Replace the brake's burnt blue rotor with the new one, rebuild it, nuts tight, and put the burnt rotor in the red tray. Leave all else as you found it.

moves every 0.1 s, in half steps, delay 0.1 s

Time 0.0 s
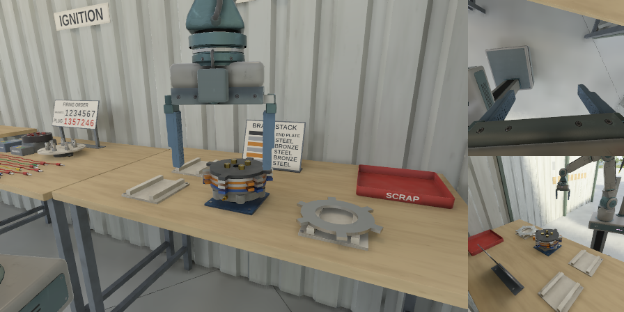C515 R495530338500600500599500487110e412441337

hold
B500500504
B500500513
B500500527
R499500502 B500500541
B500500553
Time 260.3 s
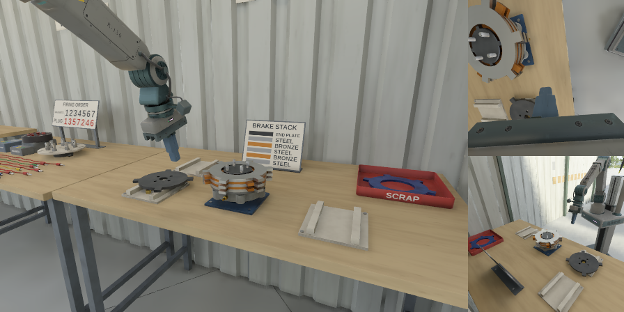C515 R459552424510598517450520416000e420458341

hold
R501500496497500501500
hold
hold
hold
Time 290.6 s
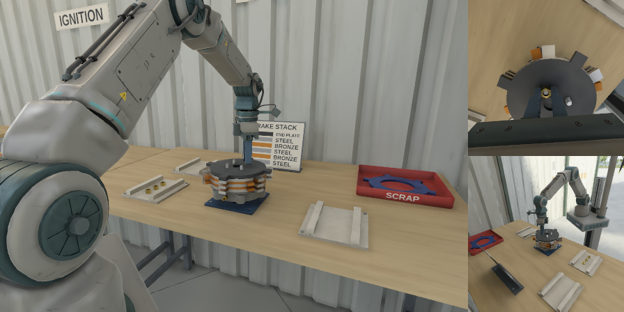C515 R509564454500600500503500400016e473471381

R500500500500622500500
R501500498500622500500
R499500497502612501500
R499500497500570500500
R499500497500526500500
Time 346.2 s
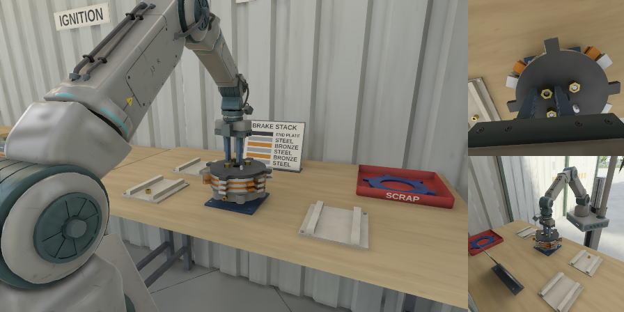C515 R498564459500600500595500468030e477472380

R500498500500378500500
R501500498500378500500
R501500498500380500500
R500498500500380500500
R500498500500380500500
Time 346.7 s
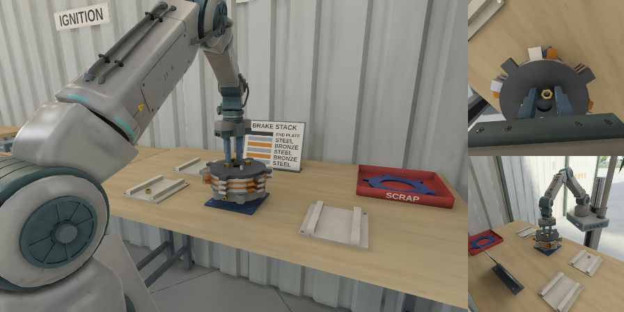C515 R498564459500600500569500572030e485474378

R501500498500380500500
R500500500501380498500
R500498500501382498500
R500500500500396500500
R500500500500418500470
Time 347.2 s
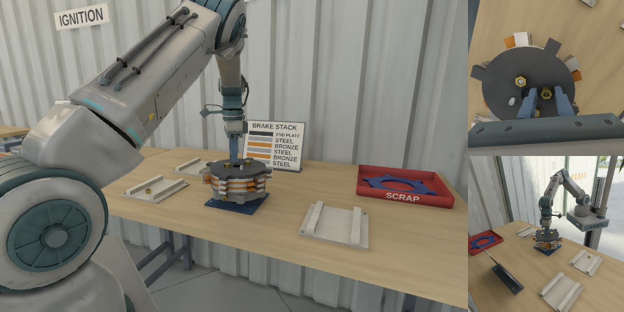C515 R498564459500600500478500598030e491476376

R500500500500454500500
R498500499500484500500
hold
R500500500500508500500
R500500500500550500500
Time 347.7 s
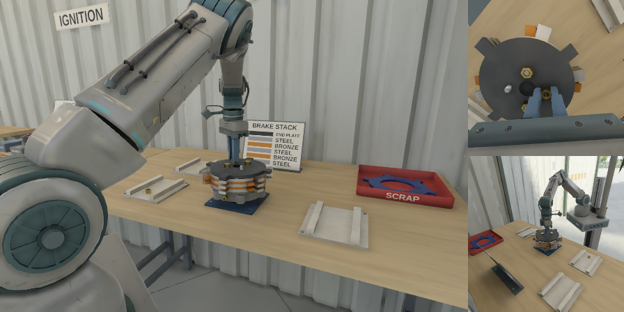C515 R498564459500600500453500588016e493478375

R501500498500596500500
R501500498500618500500
R501500498500620500500
R499500497500620500500
R499500497499622502500
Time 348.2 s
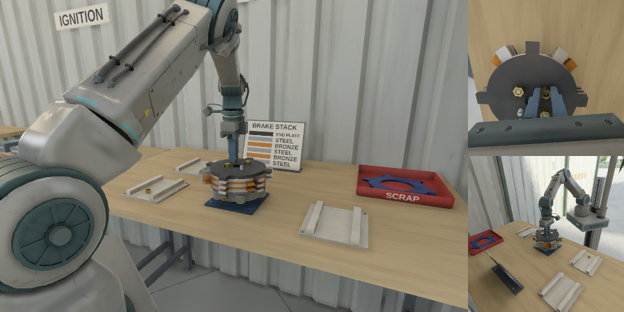C515 R498564459500600500549499587016e486474377

R499500497499622502500
R499500497499620502500
R499502497499620502500
R498502496499622502500
R498502496499622502500
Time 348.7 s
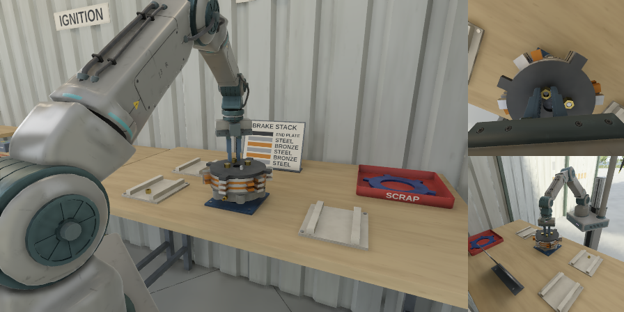C515 R499564460500600500600500492016e478472380

R498502496499620502500
R498502496499620502500
R498502496499622502500
R498502496499622502500
R498502496499620502500
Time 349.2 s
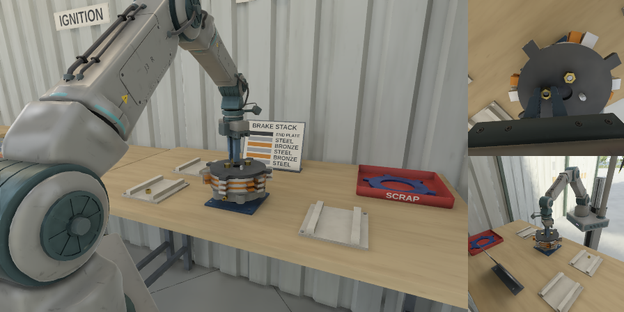C515 R499564459501600500536500407016e470472382

R498502496501620503500
R498502496501622503500
R498502496499622502500
R498504496499620502500
R498504496499620502500
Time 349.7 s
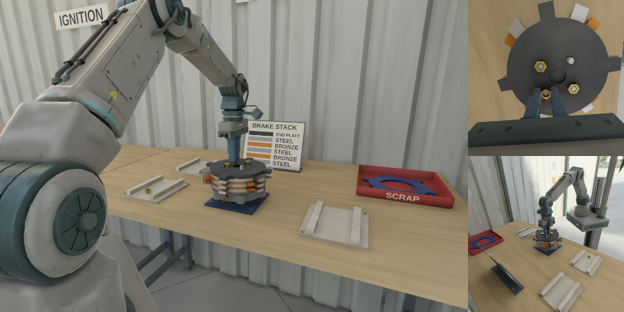C515 R499564459500600501432501427016e462473385

R498504496499612502500
R498504499499572502500
hold
hold
hold
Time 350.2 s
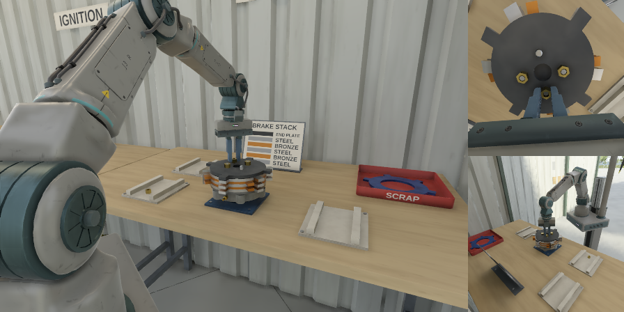C515 R499564459500600501404500473016e458474387

R498502499498450499514
R498502499498400499500
R499502497500378500500
R501500498500378500500
R500498500500380500500
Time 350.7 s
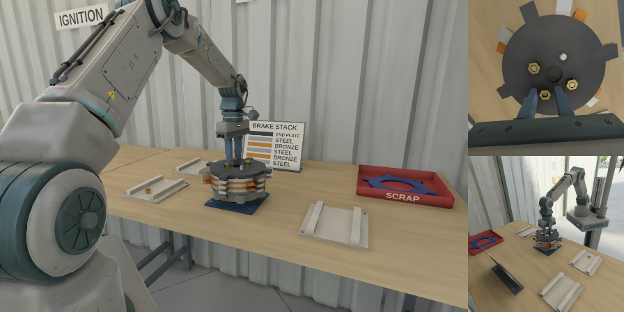C515 R499564459501600500453500412030e464472384

R499498502500380500500
R500500500500378500500
R500500500500378500500
R500500500500380500500
R500498500500380500500
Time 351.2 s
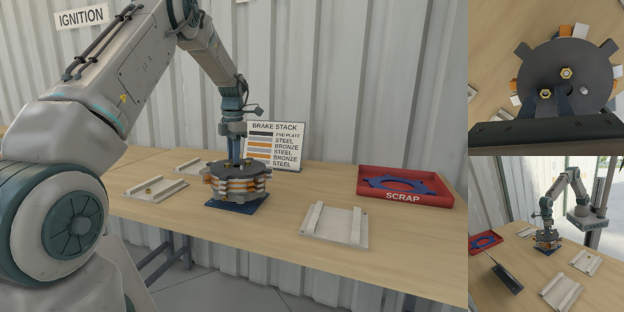C515 R498564459500600500559500419030e472472382

R500500500500380500500
R500500500501380498500
R500500500499378497500
R498498499498378499500
R500500500500380500500
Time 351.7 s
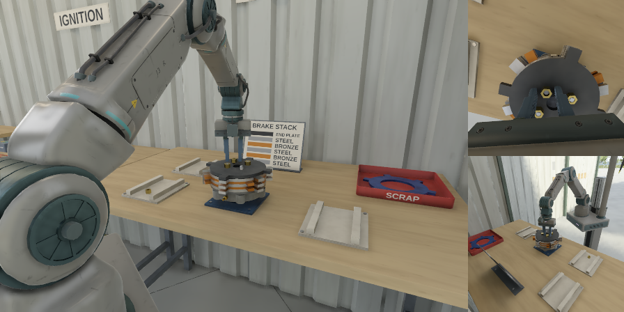C515 R498564459501600500600499508030e478472380

R501500498500380500500
R501500498500380500500
R500500500500380500500
R500500500500378500500
R500498500501378498500
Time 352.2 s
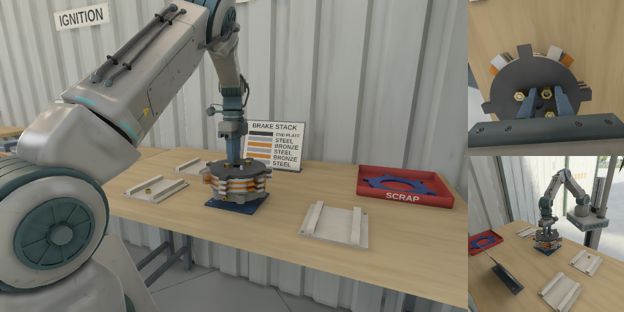C515 R498564459500600500525500597030e488475377

R500498500501380498500
R500500500500384500500
R500500500500398500500
R501500498500418500470
R498500499500452500500
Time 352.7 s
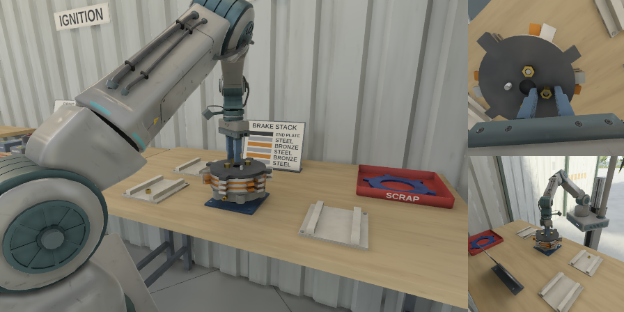C515 R498564459500600500439500579030e494478375

R500500500
hold
R500500500500510500500
R500500500500550500500e493496503
R500500500500594500500
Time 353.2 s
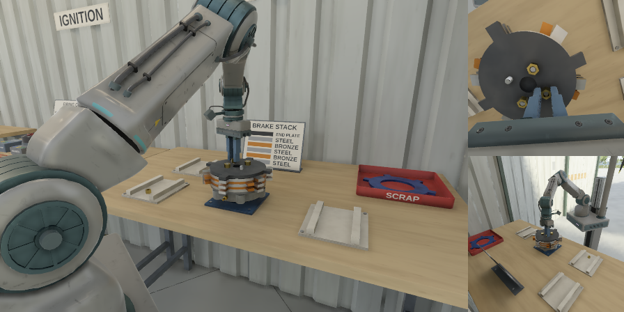C515 R498564459500600500440500580016e495479375

R501500498500616500500
R501500498500620500500
R501500498500622500500
R502500497500622500500
R501500496499622502500
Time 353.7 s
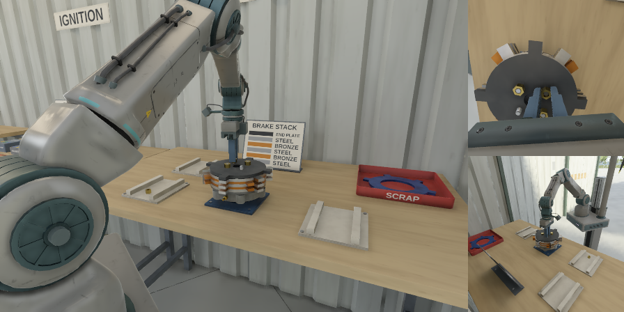C515 R498564459500600501534499594016e489475377

R501500496499620502500
R501500496499620502500
R502500494499622502500
R500500493497622501500
R500500493497620501500
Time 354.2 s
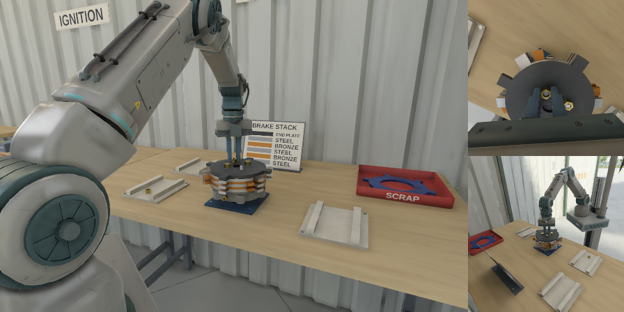C515 R499564460500600501600500499016e479472379

R500502493499620502500
R498502492499622502500
R498502492498622503500
R497502493498620503500
R497502493498620503500
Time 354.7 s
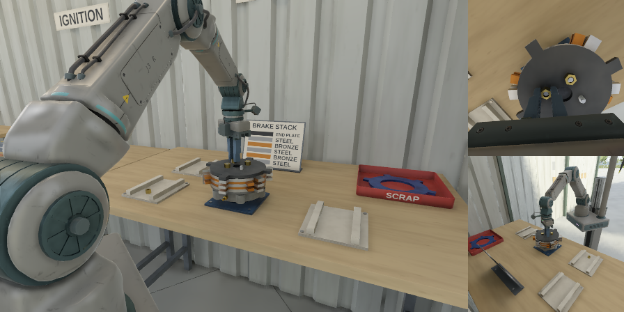C515 R499564459500600501552501414016e472472381

R497502493499622502500
R497502493499622502500
R497502493499620502500
R499502494499620502500
R499502494498612503500
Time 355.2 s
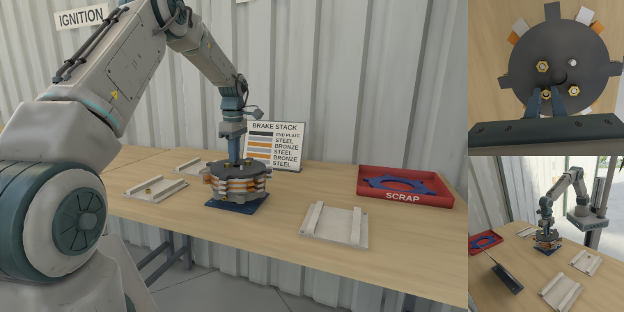C515 R499564459501600501436501423016e463472385

R499502494499572502500
hold
hold
hold
R498502496497450501514
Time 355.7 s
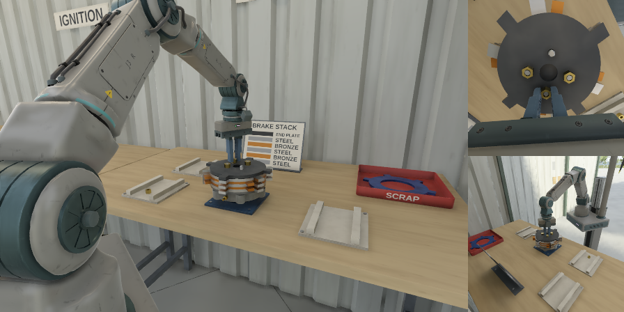C515 R499564459500600501415501447016e461473386

R498502496498400499500
R499500497500378500500
R500498500500378500500
R500500500498378499500
R500500500498378499500
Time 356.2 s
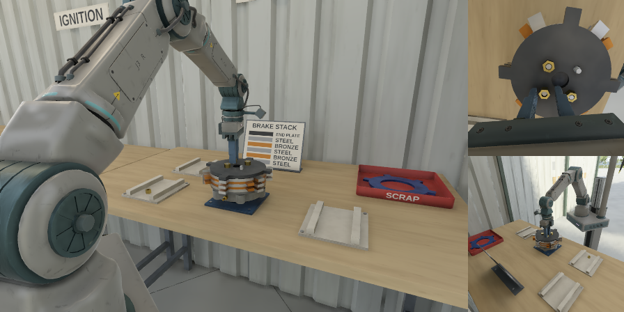C515 R499564459500600500502500400030e468472383

R500500500500380500500
R502500501500380500500
R500500500500380500500
R500500500500380500500
R500500500500378500500
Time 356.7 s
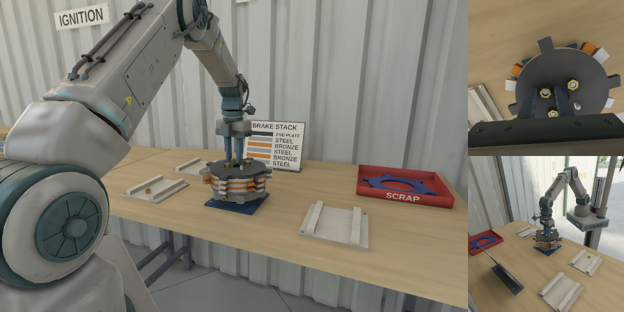C515 R498564459500600500591500459030e476472380

R500500500500378500500
R500500500500380500500
R500500500501380498500
R500498500501380498500
R498498499498380499500
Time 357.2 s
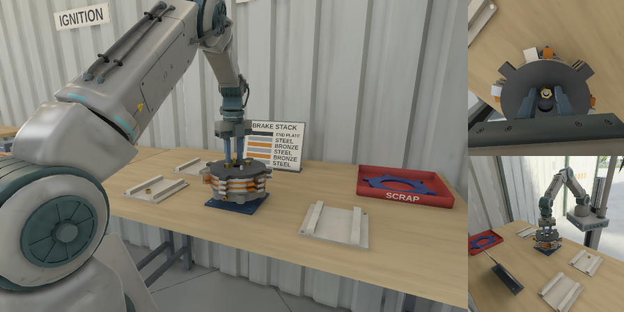C515 R498564459500600500576500564030e484474378

R500500500498380499500
R500502500500378500500
R501500498500378500500
R501500498500380500500
R499500502500380500500
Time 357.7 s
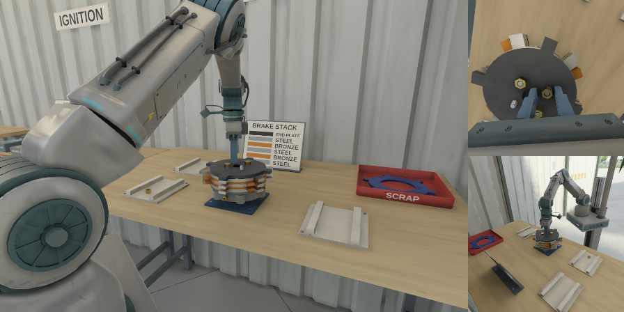C515 R498564459500600500486500599030e491476376

R499500502500382500500
R500500500500398500500
R501500498500420500470
R500500500500454500500
R500500500500484500500
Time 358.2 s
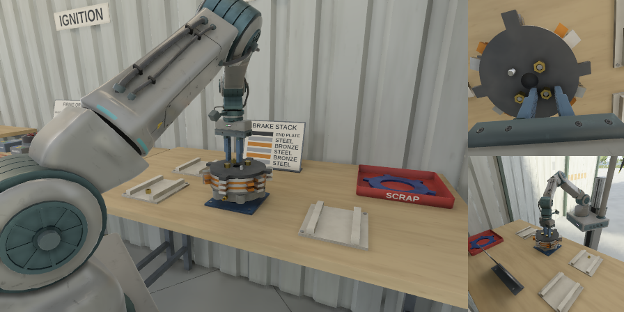C515 R498564459500600500412500548017e497481375

hold
R500500500500508500500
R500500500500550500500
R500500500502594501500
R501500498500616500500
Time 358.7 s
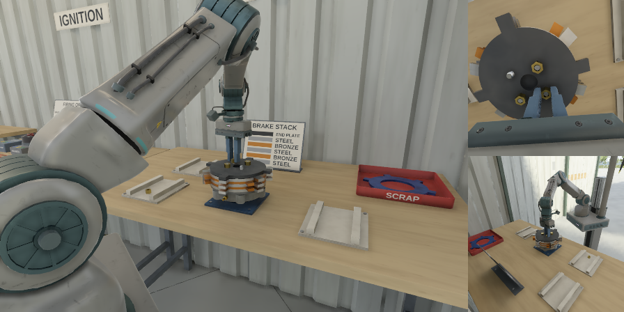C515 R498564459500600500434500575016e495479375

R501500498500620500500
R501500498500622500500
R502500497500622500500
R502500497500622500500
R501500496499620502500
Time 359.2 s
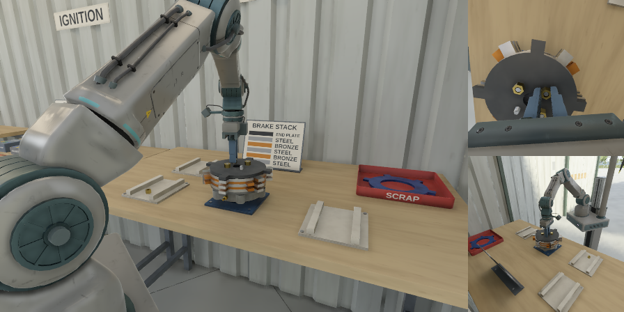C515 R498564459500600501528499596016e489475377

R501500496499620502500
R502500494497622501500
R502500494497622501500
R500500493497620501500
R500500493499620502500
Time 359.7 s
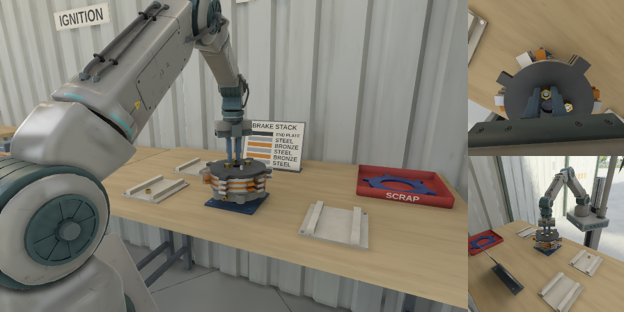C515 R499564460501600501600499505016e479472379

R500500493499622502500
R498500492498622503500
R498500492498620503500
R498500492498620503500
R498500492499622502500
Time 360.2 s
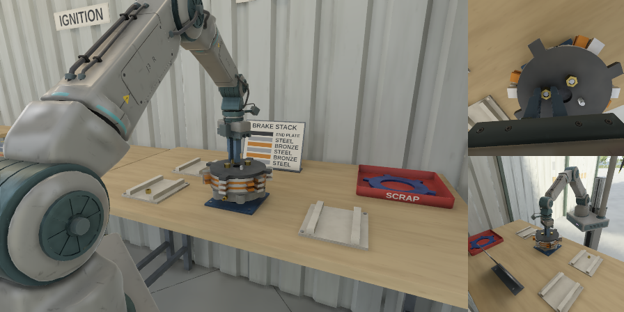C515 R499564459500600501557501418016e472472381

R498500492499622502500
R498500492499620502500
R498500492498620503500
R500500493498612503500
R500500493497572501500
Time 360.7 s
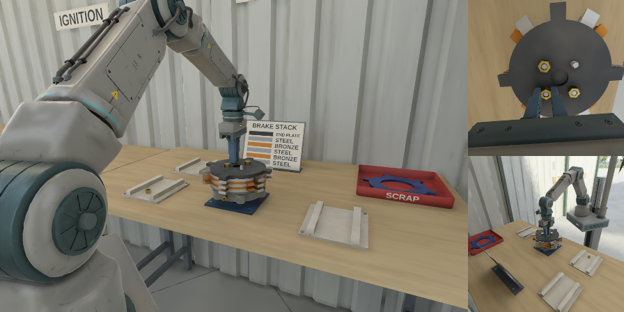C515 R499564459500600501451501413016e465472384

hold
R499500494
hold
R499500494497500501514
hold
hold
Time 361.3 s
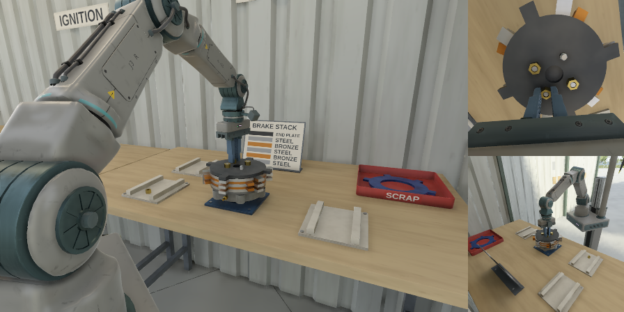C515 R499564459500600500433500426018e462473385

R501500498500498500500
R500500500500490500500
R500500500500450500500
R500500500500406500500
R500500500500384500500
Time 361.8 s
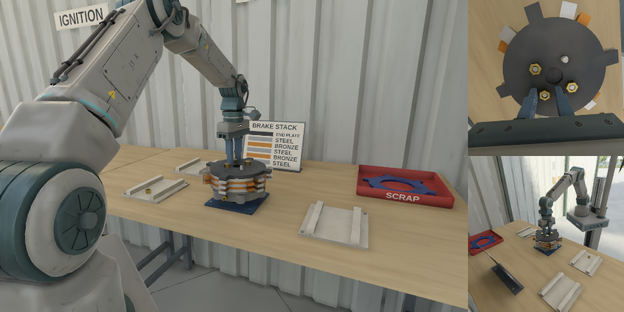C515 R499564458500600500454500411030e465472384

R500500500501378498500
R499500502501378498500
R500498500500380500500
R500498500498380499500
R500500500498378499500
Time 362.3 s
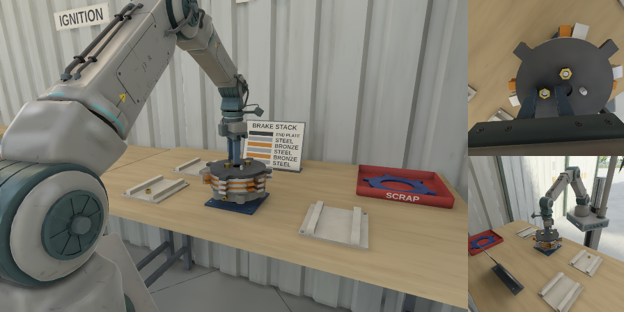C515 R499564459500600500560500420030e473472381

R500500500500378500500
R500500500500380500500
R500500500500380500500
R499500502500380500500
R500500500500380500500
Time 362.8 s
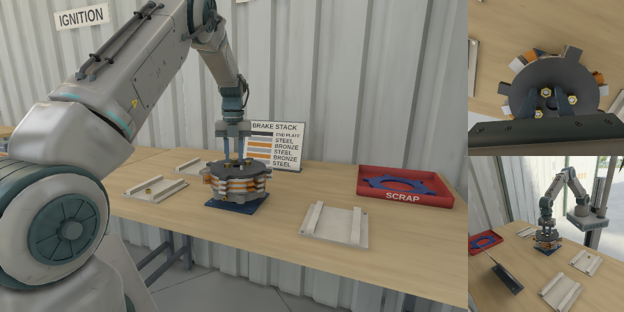C515 R498564459500600500600500509030e479473379

R500500500500380500500
R500500500500378500500
R500500500501378498500e536512490
R500500500501380498500
R500500500500386500500
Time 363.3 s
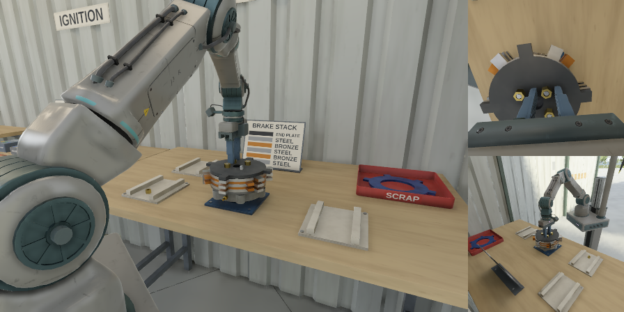C515 R498564459500600500524500597030e490476376

R500500500500414500500
R500500500500448500500
R498498499500476500500
R500500500500492500470
hold
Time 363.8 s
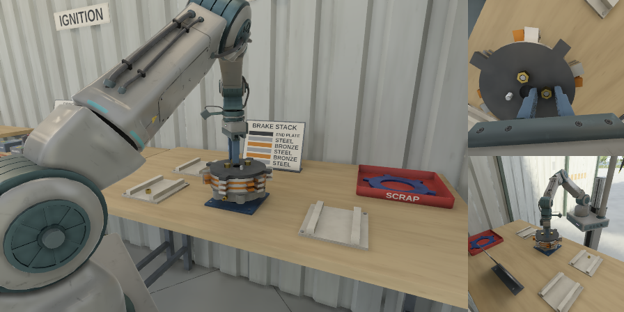C515 R498564459500600500468500595030e493478376

hold
hold
R499500497500510500500
R499500497500550500500
R499500497500594500500
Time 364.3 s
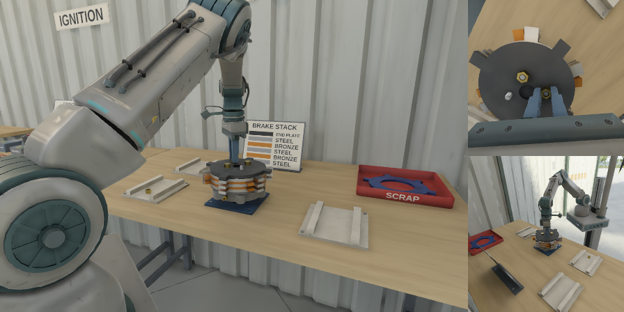C515 R498564459500600500471500596016e493478376

R499500497500618500500
R499500497499622502500
R499500497499622502500
R501500496499622502500
R501500496499622502500
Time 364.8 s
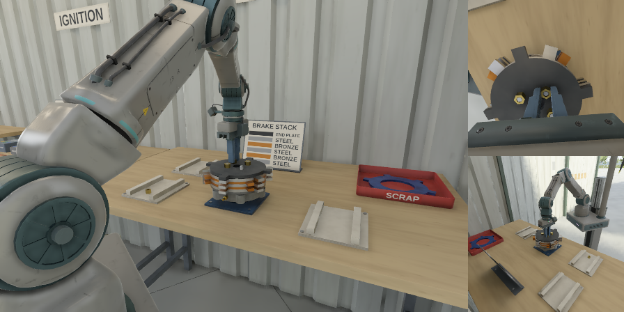C515 R498564459500600500573500569016e484474378

R501500496499624502500
R501500496499624502500
R499500494497622501500
R499500494497622501500
R499500494499622502500
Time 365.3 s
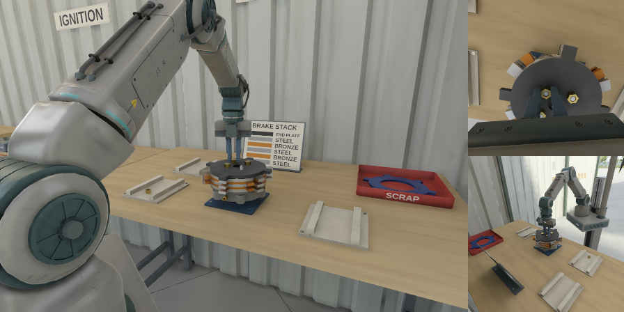C515 R499565459500600500593500464016e476472381

R499500494499622502500
R499500494499624502500
R500502493499624502500
R500502493499622502500
R500502493499622502500
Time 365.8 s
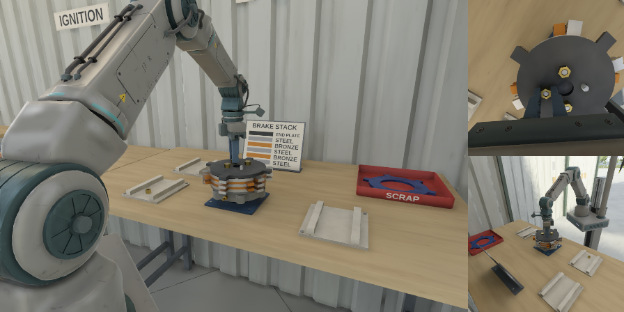C515 R499565459500600501508501400016e468472383

R500502493499624502500
R500502493499624502500
R500502493499620502500
R500502493497614501500
R500502493497602501500
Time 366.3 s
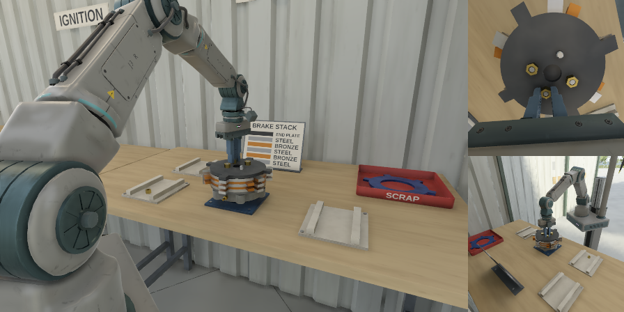C515 R499565459500600501414501449016e460473386

R500502493499564502500
R501502496499526502500
hold
hold
R499502497498502499512
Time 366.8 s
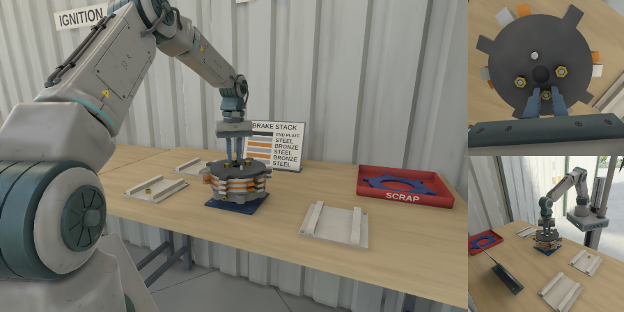C515 R499565459500600500401500483018e458474387

hold
hold
hold
R500494500
R490476501500490500500
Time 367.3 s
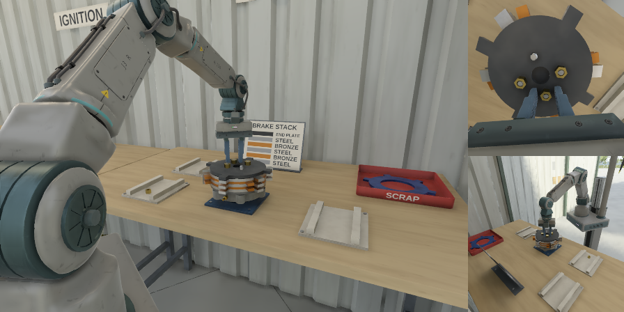C515 R499565458500600500401500484030e458474387

R470458502500476500500
R427466504500442500500
R389488507500408500500
R372504511500390500500
R372512511500386500500
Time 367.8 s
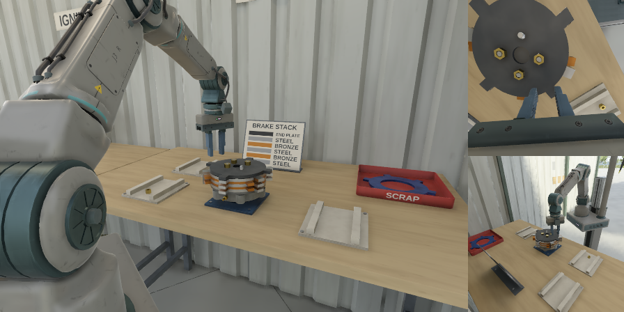C515 R481559459500600500422500437030e453469383

R376524508500386500500
R382538507500386500500
R389548507500386500500
R393556508500384500500
R396560507500384500500
